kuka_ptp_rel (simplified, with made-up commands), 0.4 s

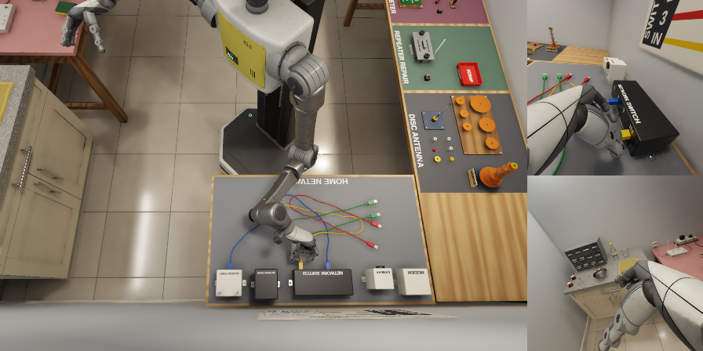R joints -35 109 60 135 -112 70 -40, 492 -338 435, 65 42 -63, 48 -87 -8, 104, tips 9 -10 133, 25 112 135, 7 113 135, -11 113 131. L joints 2 13 15 104 -40 -98 129, 428 617 56, 46 49 -74, 75 -66 3, 7, tips 17 -34 122, 19 -68 123, 7 -48 71, -11 -45 63. Torso joints 732. Base. Camera 614 567 1277, -25 -22 -94, -71 71 2

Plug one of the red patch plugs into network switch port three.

R: PTP_REL {A1 -0.07, A2 0.08, A3 -0.08, A4 0.01, A5 -0.11, A6 -0.08, A7 0.13}
L: PTP_REL {A1 1.49, A2 -0.17, A3 6.89, A4 0.26, A5 -4.71, A6 -11.00, A7 3.69}
L: GRIP(14.9)
L: SET_thumb({thumb_x -1.2, thumb_y 4.1, thumb_z 0.0})
L: SET_index({index_x -1.0, index_y -4.1, index_z 0.0})
L: SET_middle({middle_x 0.0, middle_y -0.3, middle_z 4.4})
L: SET_ring({ring_x 0.0, ring_y 1.0, ring_z 4.9})
